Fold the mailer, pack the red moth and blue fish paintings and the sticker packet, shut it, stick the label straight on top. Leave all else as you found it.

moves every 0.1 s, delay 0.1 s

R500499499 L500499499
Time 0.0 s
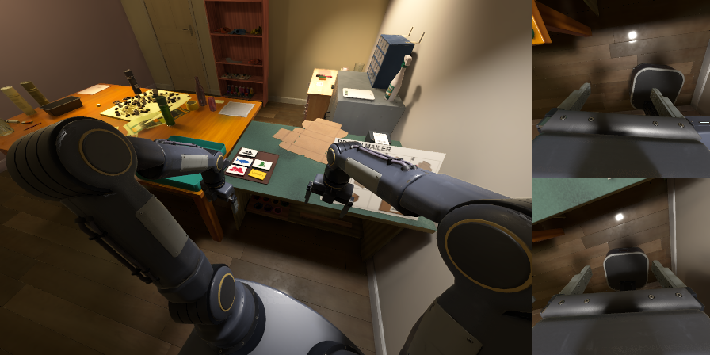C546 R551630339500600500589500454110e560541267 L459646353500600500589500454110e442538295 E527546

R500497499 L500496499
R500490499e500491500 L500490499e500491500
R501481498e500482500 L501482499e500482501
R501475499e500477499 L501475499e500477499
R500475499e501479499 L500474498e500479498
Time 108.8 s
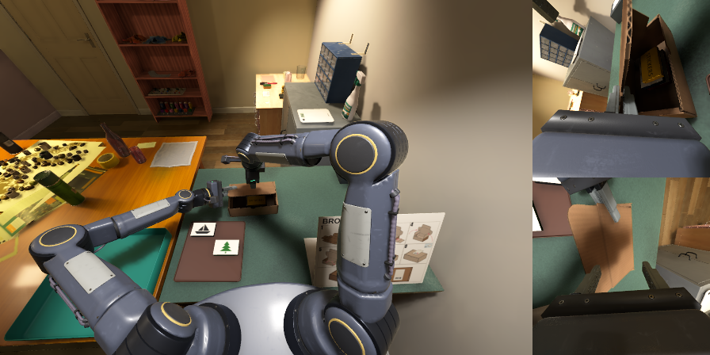C548 R484639373497593536494464593075e537547308 L467664381573539556502581442006e377611293 E494548

R494503496
hold
R501499499
R501501498500499500500
R502509494500498500500
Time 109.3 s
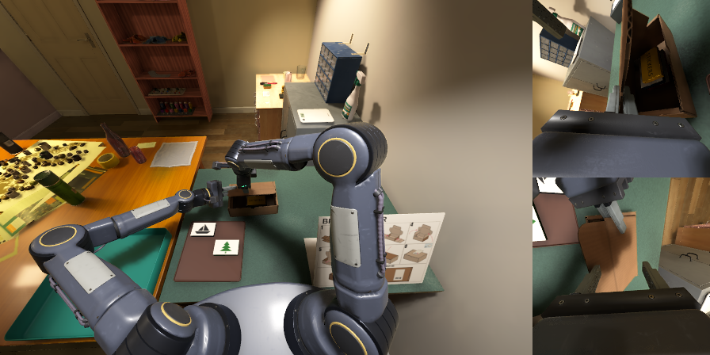C548 R481641372498593536494464593075e535548308 L467664381573539556502581441006e377611293 E494548

R504518491500497500500
R504525491
R504528494
R504528497
R503528499
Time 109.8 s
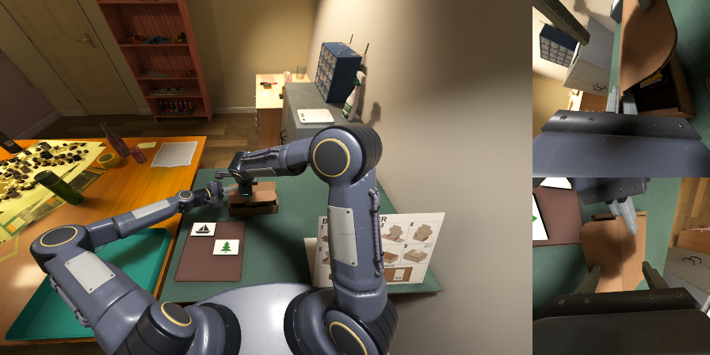C548 R481650369496593535492464593075e534549309 L467664381573539556501581442006e377612293 E494548

R503526506
R501523513
R501518521
R501513524 L500498499500500499500
R501511517 L501500497504500499500
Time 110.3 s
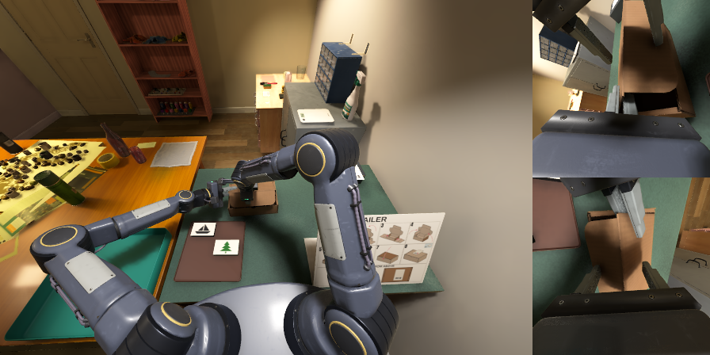C548 R481662374496594535491465593076e529556315 L467665381572539557501581442006e377612293 E494548

R502511506 L501503494508501500500
R502512499 L501505493510501500500
R502512498 L501506493510501500500
R502513499 L501506494510501500500e497540484
R502512500 L501506494510501500500e499539484
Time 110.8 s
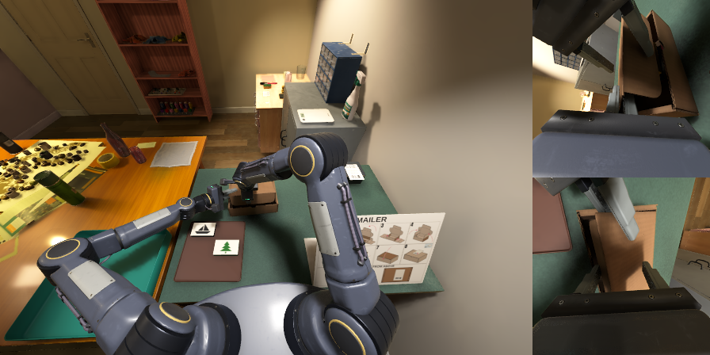C548 R481668377496594535492465593076e527560319 L467667380572532562501589454006e375624288 E494548

R502508501 L501503495506501500500e500525489
hold
R502500501 L502499497
hold
R502500500
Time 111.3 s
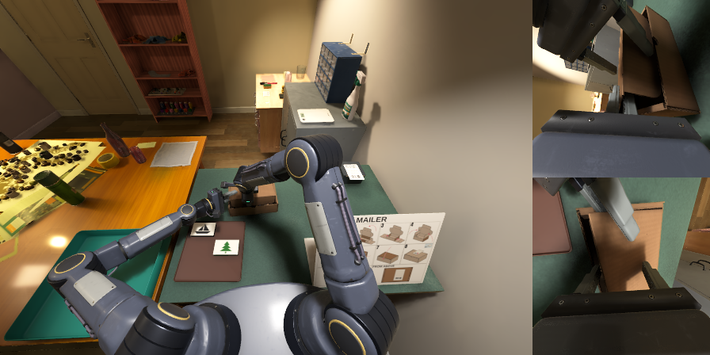C548 R481672377496594535492465593076e525562319 L467669379571526565500593463006e375634284 E494548

R501499495499500499500 L502501497502501500500
R499499489497500499500 L502503496504501500500
R498500491 L502504496505501500500
R499503495 L501505496505501500516
R501506498 L501503498503501500500
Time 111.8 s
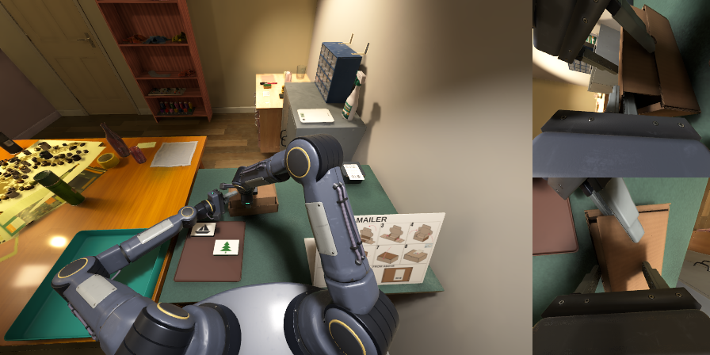C548 R480672373497595532491467594075e525561319 L467670378572522566499595469006e376642281 E494548

R502506499
R501505499
hold
L501499499
hold
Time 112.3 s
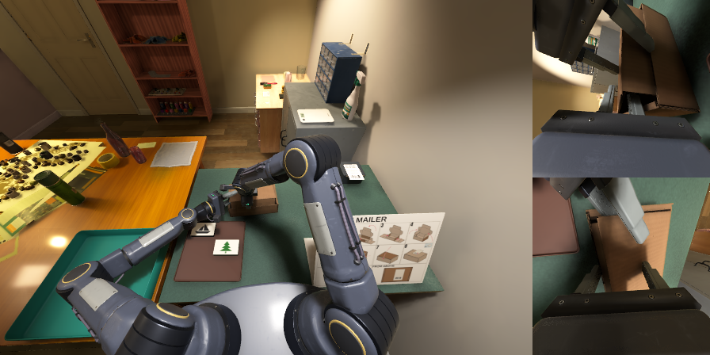C548 R480673374497595532491467594075e525562320 L467671378572521566499595470022e376643280 E494548

hold
L500499499e501505497
L491498494e498508487
L480496489
L474495486
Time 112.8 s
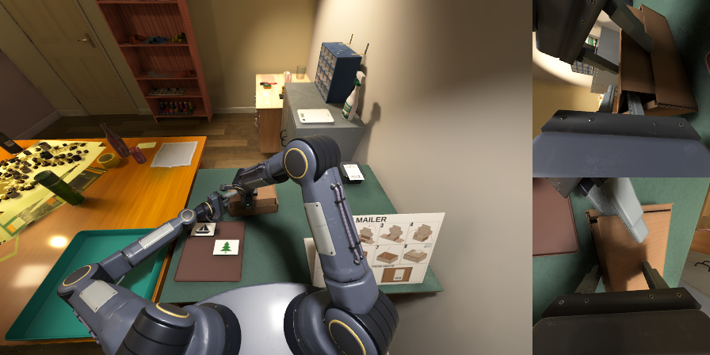C548 R480674373497595532491467594075e524562320 L465671377572521566499595470022e375645278 E494548

L474494486
L475491491494499500500
R502504498 L475488498487497500500
R508498490 L478485504481496501500
R515492481 L481483507477496501500
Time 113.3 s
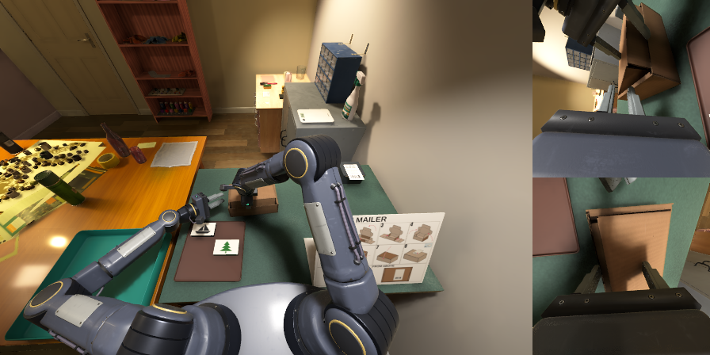C548 R481673373497595532491467594076e525561319 L449666373570530565500591458022e368628270 E494548

R514496482496500500500 L483481508477495501500
R506507489492500500500 L484481508477495501500
R502515495490500499500 L483482509476495501500e517437520
R502517496490500499500 L483481509476495501500e521446520
R502512498493500499500 L484481508477495501500e522457519
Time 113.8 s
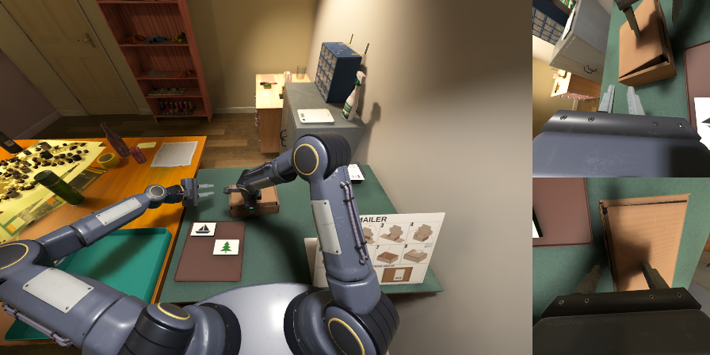C548 R485675367498597523491476597075e530561321 L441658377565555553504567426022e373597279 E494548

R501507499 L484481507478495501500
L490487504486497501500
L497495500495499500500
hold
L501500499
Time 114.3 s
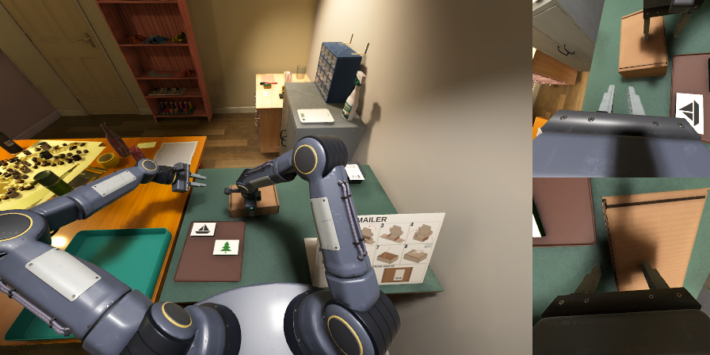C548 R485678366498598518490482598075e530565323 L434650380561569538509542410022e381583286 E494548

hold
hold
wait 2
L502499499
hold
hold
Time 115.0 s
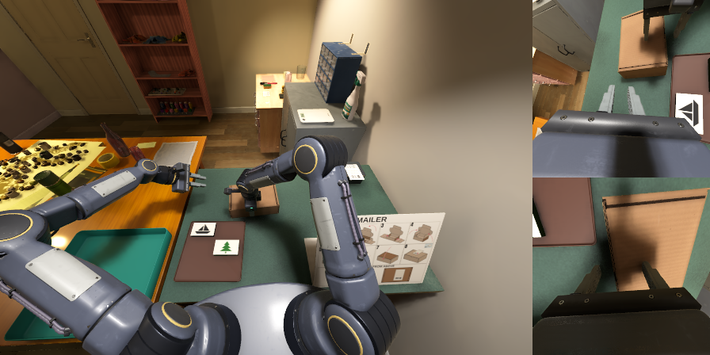C548 R485678366498598518490482598075e530565323 L434651380561569538509542410022e381583286 E494548

hold
R511481502499499500500 L505501499498500500500
R522463505498497500469 L508503499496500500500
R537464509497494499500 L510503498496500501500
R549475512496492499500 L509504498495500500508
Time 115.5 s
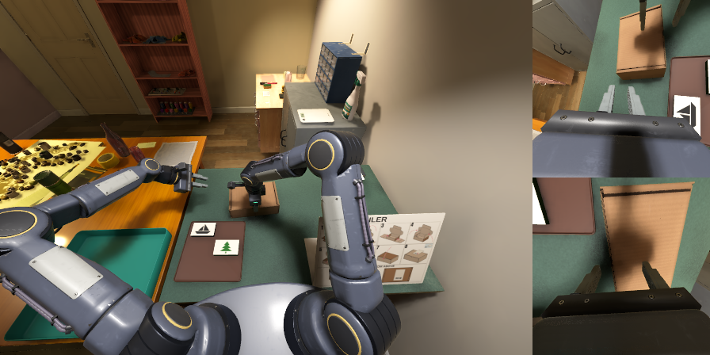C548 R491669368498599516487484598075e537561322 L436652380561571536509539408022e382583287 E494548

R554482513496491499500 L508504499495500500500
R555482514496491499500 L509503499495500500500
R555481513496491499500 L508503498496499500500
R556481513496490499500 L509503498495499500500
R554482513497490498500 L509503498495500500500
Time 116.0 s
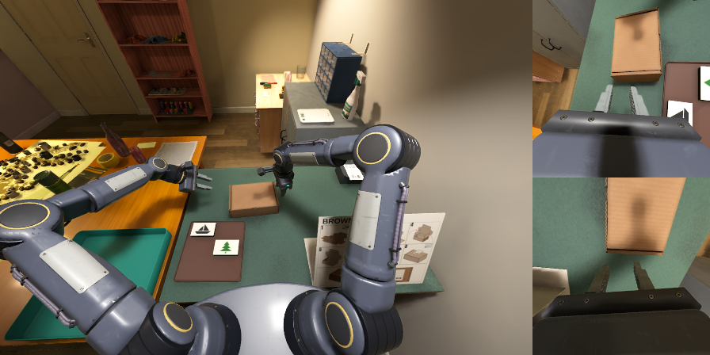C548 R520658375498600508470492595044e560557319 L440654379561573530510530405030e384582291 E494548

R555483514497491498500 L509504499495500500500
R555486514498493499500 L508504499496500500500
R556490515500495500500 L508503498496500500500
R556495515503498500500 L508503498495499500500
R556501516505502501500 L508504498495499500500
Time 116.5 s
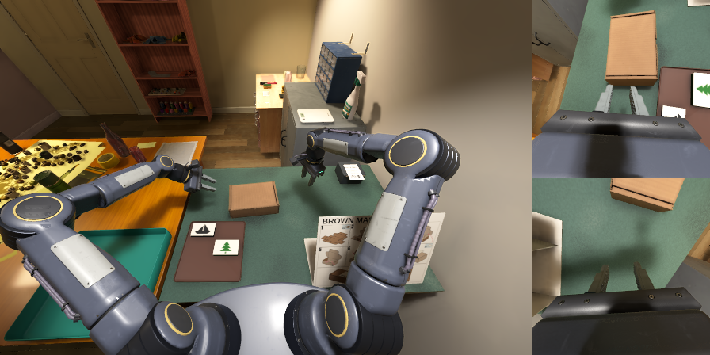C548 R550651383499600505458495591044e575558315 L444656379561576523510521403030e387582295 E494548

R555507517508505502500 L508504498495500500500
R556512517511508502500 L508503498495500500500
R554514517513510503500 L508503499496500500500
R554516517513511503500 L508503498496500500500
R555517518513511503500 L508503498495500500500
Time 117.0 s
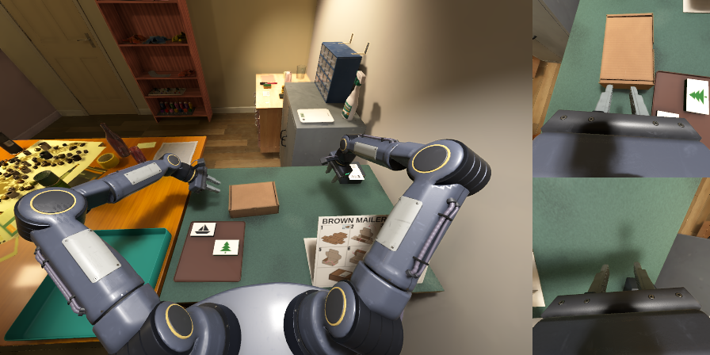C548 R579657393496597523470477593044e587561311 L449659379561578516510513401030e390583299 E494548

R555517518513511503500 L508504498495499500500
R555516517514511503500 L508504499495499500500
R554516517514511503500 L508503498495500500500
R554516517513511503500 L508503498496500500500
R550514516512510503500 L507503499496500500500
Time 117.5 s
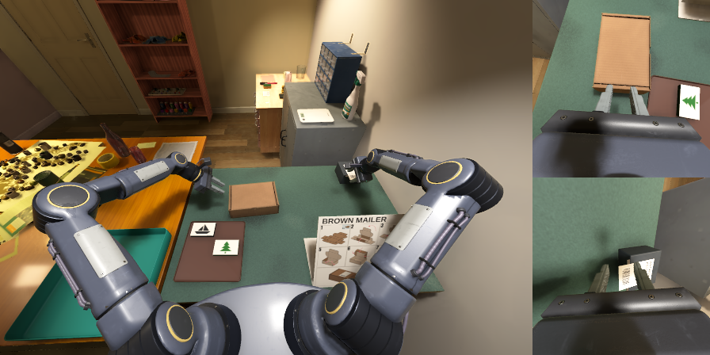C548 R609666403498589546491454588044e600572309 L453661378561579509511503401030e393584304 E494548

R531508509508506502500 L504502499
R511502503
R498498500501500500500
hold
R499499499
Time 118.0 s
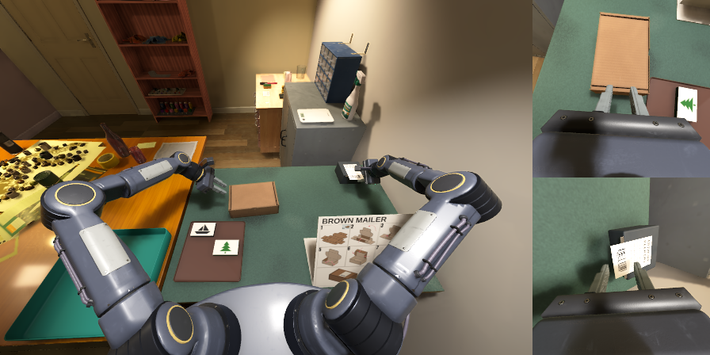C548 R620670406499584554499446584044e607580308 L455662378561579507511500401030e395584306 E494548

hold
L499499499
R498498500 L498499499
hold
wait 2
R500505503
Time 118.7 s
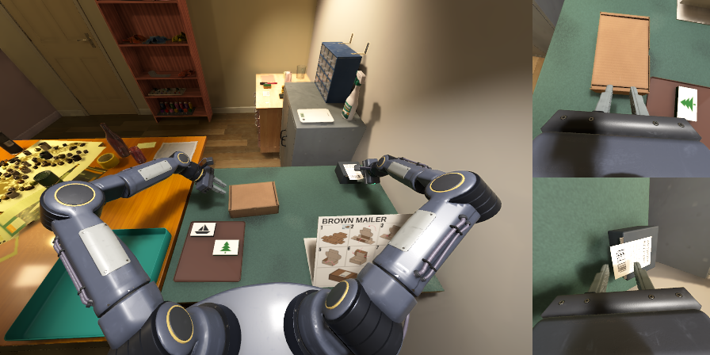C548 R620669406499584554499446584044e607580308 L454662378561579507511500401030e394584305 E494548

R500510506
R500513508500499500500
R500512508
R499513508
R499512507
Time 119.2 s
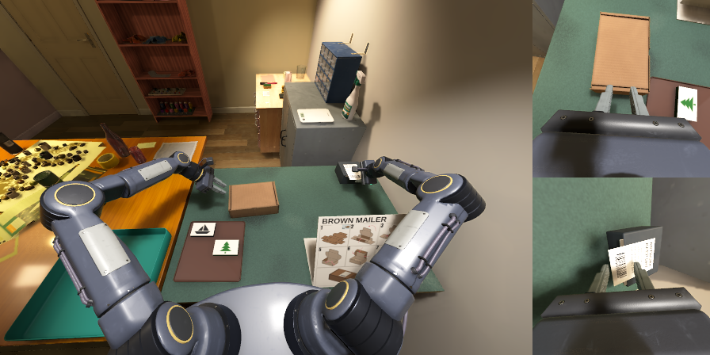C548 R620675410499584554498446584044e607586311 L454662378561579507511500401030e394584305 E494548

R500507504
R500500500
R500492499501499500500
R500486498
R500484498500500500500
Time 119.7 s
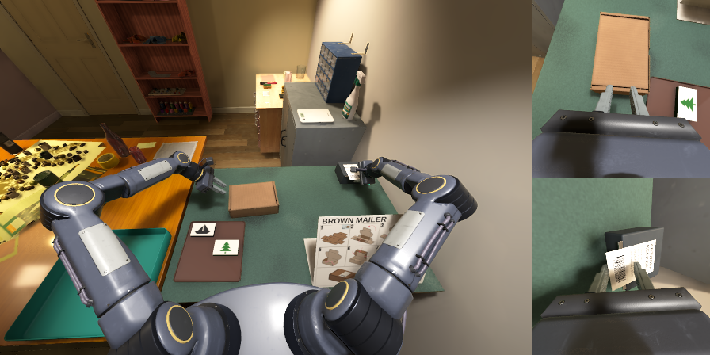C548 R620676412498584555498445584044e607589313 L454662378561579507511500401030e394584305 E494548

R500485498
R499490499
hold
hold
R500499499500500500497
